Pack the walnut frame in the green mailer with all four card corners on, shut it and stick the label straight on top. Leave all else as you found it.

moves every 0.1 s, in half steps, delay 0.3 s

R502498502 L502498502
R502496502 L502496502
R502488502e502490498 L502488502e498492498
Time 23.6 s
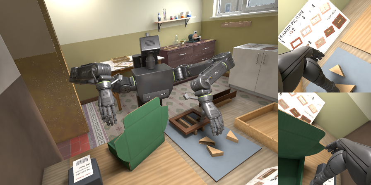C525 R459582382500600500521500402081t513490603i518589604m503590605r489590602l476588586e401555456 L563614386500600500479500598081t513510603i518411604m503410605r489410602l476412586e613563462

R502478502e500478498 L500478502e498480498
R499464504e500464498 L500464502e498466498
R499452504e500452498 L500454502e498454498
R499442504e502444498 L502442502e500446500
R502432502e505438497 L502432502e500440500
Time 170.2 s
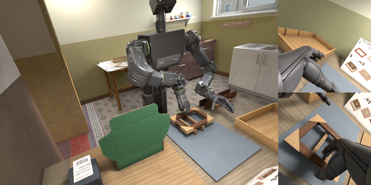C525 R550627446488592536541538417046t513510604i520568605m505569605r492534556l482533550e491546406 L598617422474535410404500527081t512510603i518412605m503410605r489410602l476413587e625597532

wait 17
R501512504500504500500
R501526504500506500500
R503538507
R501542504
R499540504498502500500
R498536502
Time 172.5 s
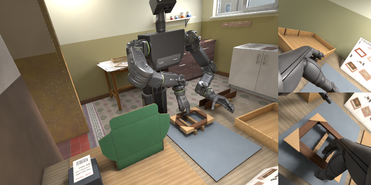C525 R550629446489592537539538416046t513510604i520568605m505569605r492534556l482533550e492548406 L598617422474535410404500527081t512510603i518412605m503410605r489410602l476413586e625597532

R498524502
hold
hold
hold
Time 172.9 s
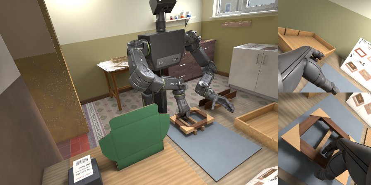C525 R550636447489593536538538416046t513510604i520568605m505569605r492534556l482533550e493553408 L598617422474535410404500527081t512510603i518412605m503410605r489410602l476413586e625597532

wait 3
Rt500506500i500495500m500495500
Rt500512500i500489500m500489500
Rt500512500i500488500m500488500
Rt500511500i500489500m500488500
Rt500508500i500496500m500494500
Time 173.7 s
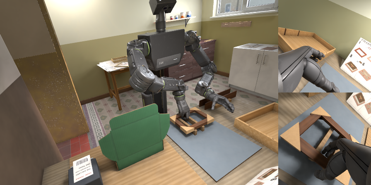C525 R550637447489593536538537416044t513511604i520567605m505568605r492534556l482533550e493554408 L598617422474535410404500527081t512510603i518412605m503410605r489410602l476413586e625597532

Rt500502500i500501500m500495500
Rt501508497i499495498m500495497r500500499l501500499
Rt502520492i499488496m500490495r500500497l501500498
Rt504530486i498482494m499485492
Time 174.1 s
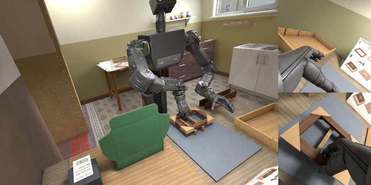C525 R550637447489593536538537416020t513523605i520556606m505555606r492534556l482533550e493554408 L598617422474535410404500527081t512510603i518412605m503410605r489410602l476413586e625597532

Rt503529487i498485495l500500498
Rt503529487i498485495m499485494r500500498l500500498
Rr500500498
Rr500500498l501500498
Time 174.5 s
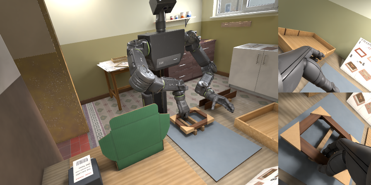C525 R550637447489593536539537416015t513525603i520553604m505552604r492534553l482533549e493554408 L598617422474535410404500527081t512510603i518412605m503410605r489410602l476413586e625597532

Rm500486494r500500498
Rt503527488i498487495m500487494r500500498l500500498
Rt503526489i498487496m499488495r500500498
Rt503525490i498488496r500501498l500500498
Rt502524490m499489495l500501498
Rt502523491r500501499
Ri499488496r500501499
Ri499489496l500501499
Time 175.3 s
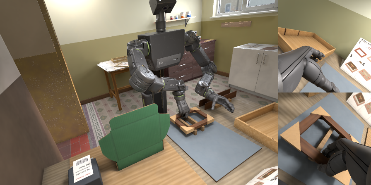C525 R550637447489593536539537416015t513525604i519553605m505552605r492534549l482533544e493554408 L598617422474535410404500527081t512510603i518412605m503410605r489410602l476413586e625597532

Rt502522491m499490495
hold
Rt502522492m499490496r499501499
R500498502t503524490i498488496m499489495
R500490502t503525489m499488495
R500480502e503484496
R500470502e499478494
R498466502t503525489i498486495e499474494
R498466502
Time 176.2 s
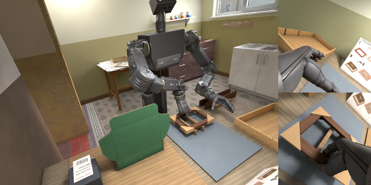C525 R550636447489593536538537416015t513525603i519553605m506552604r491536547l482535542e493554408 L598617422474535410404500527081t512510603i518412605m503410605r489410602l476413586e625597532

R498468500t502524490
R500478502
hold
R500494502
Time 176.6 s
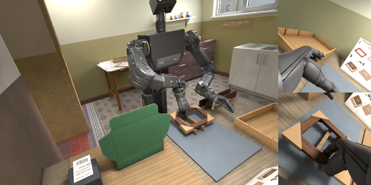C525 R550631447489593536538538416014t513526603i519554605m506552605r491536547l482535542e493550407 L598617422474535410404500527081t512510603i518412605m503410605r489410602l476413586e625596532

hold
Rt502523491i499486495m499489495
hold
hold
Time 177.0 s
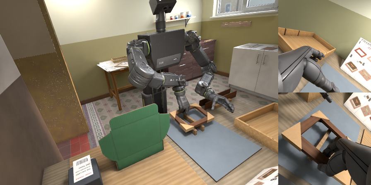C525 R550629447489593536538538416014t513526603i519554605m506552605r491536547l482535542e493549407 L598618422474535410404500527081t512510603i518412605m503410605r489410602l476413586e625596532

hold
hold
Rt502522492i498487496m499489496
hold
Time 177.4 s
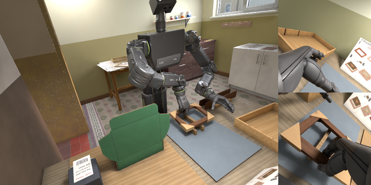C525 R550629447489593536538538416015t513526603i520554605m505552605r491536547l482535542e492549407 L598617422474535410404500527081t512510603i518412605m503410605r489410602l476413586e625596532

hold
Rt502521492m500490496
Rt502520493i499488496m500491496
Rt502519493
Rt501518493i499489496
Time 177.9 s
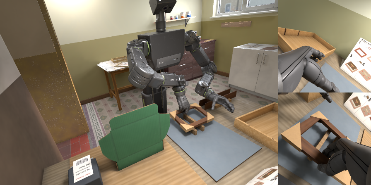C525 R550629447489593536538538416015t513526604i519554605m505552605r491536547l482535542e492549407 L598617422474535410404500527081t512510603i518412605m503410605r489410602l476413586e625596532

Rm499492496
Rt501518494
Rt502521492i498488496m499490496
Rt503523491i498487495m499489495
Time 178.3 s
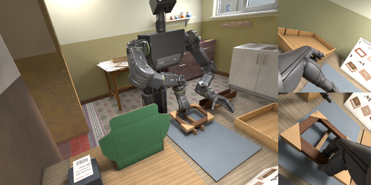C525 R550629447489593536538538416015t513526604i520554605m506552605r491536547l482535542e493549407 L598617422474535410404500527081t512510603i518412605m503410605r489410602l476413586e625596532

Rt503524490i498486495m500488495
hold
hold
hold
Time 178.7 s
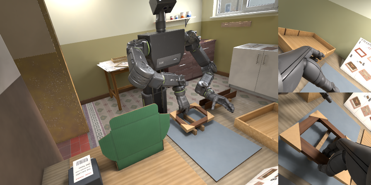C525 R550629447489593536538538416015t512526603i520554605m505552605r491536547l482535542e493549407 L598617422474535410404500527081t512510603i518412605m503410605r489410602l476413586e625596532

hold
Rt503522491i498487495m498489495
hold
Rt503521492i498488496
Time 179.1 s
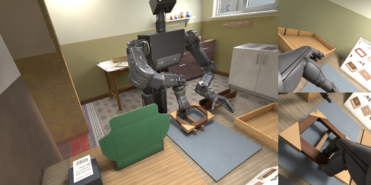C525 R550629447489593536538538416014t512526603i520553605m506552605r491536547l482535542e493549407 L598617422474535410404500527081t512510603i518412605m503410605r489410602l476413586e625596532

hold
hold
hold
hold
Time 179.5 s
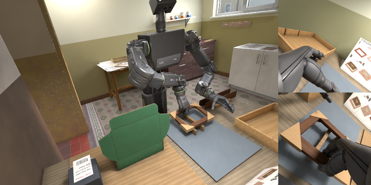C525 R550629447489593536538538416015t512526603i520554605m504552605r491536547l482535542e493549407 L598617422474535410404500527081t512510603i518412605m503410605r489410602l476413586e625596532

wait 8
Ri498486495m500490496
hold
hold
hold
hold
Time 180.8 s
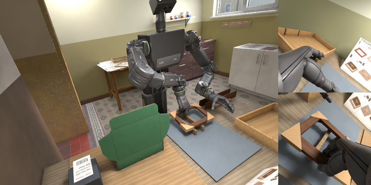C525 R550629447489593536538538416015t513526603i519554605m504552605r491536547l482535542e492549407 L598617422474535410404500527081t512510603i518412605m503410605r489410602l476413586e625596532

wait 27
R500490502e500490500 L500492502e500494498
R500476502e500476500 L500476502e500478498
R500456502e498458500 L500456502e500460498
R498440502t502521493e498444500 L498440502e500448498
R498430502e496436497 L498432502e502442498
R498432502e498436498 L498434502e502442498
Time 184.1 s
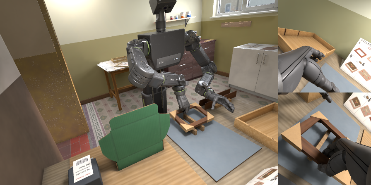C525 R550628447489592536538538416015t513526603i519554605m504552605r491536547l482535542e493548407 L598616422474535410404500527081t512510603i518412605m503410605r489410602l476413586e625596532

R500438502e498440500 L500438502e500444498
R500444502e500444500 L500444502e500444498
R500446502t501519492i499487495m500491496e500446500 L500446502e498446498
R498454502t501519493e500450500 L498454502e496448499
